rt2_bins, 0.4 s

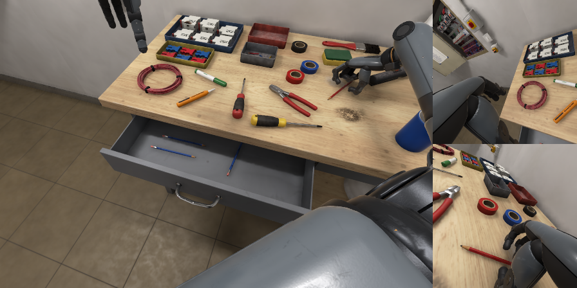R 440 -687 914, 1 14 -99, 100 3 1, 17, tips 17 23 107, 26 70 109, 6 44 75, -13 41 67. L 593 -84 1171, 0 0 -100, -100 0 0, 96, tips 17 13 122, 29 -106 123, 6 -107 125, -18 -107 121. Camera 115 -33 1398, 52 -26 -81, -45 -89 0

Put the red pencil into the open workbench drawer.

0 130 128 121 128 128 128 208 128 128 128 128 128 128 128 128 128 128 128 128 128 128 128 128 128 128 0 128 128 128 128 128 128 128 128 128 128 128 128
